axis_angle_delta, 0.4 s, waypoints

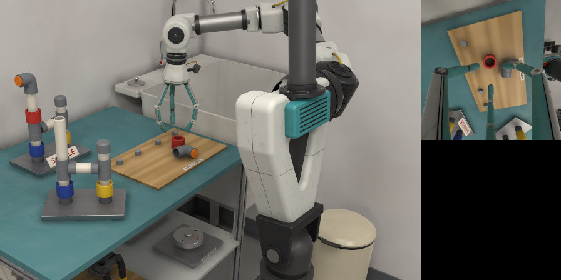R 571 -228 89, 0 0 -100, -80 61 0, 63, tips 0 -38 200, 33 19 199, -33 19 199. Base. Camera -472 880 759, 57 -70 -43, -76 -65 5

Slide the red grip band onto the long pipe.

position: 0.1 -1.8 -2.4; rotation: -0.23 -0.14 0.96 1.5; gripper: 6.3; thumb: 0.0 0.1 0.0; index: 0.0 0.0 0.0; middle: 0.1 -0.1 0.1
base: 0.0 0.0 0.0
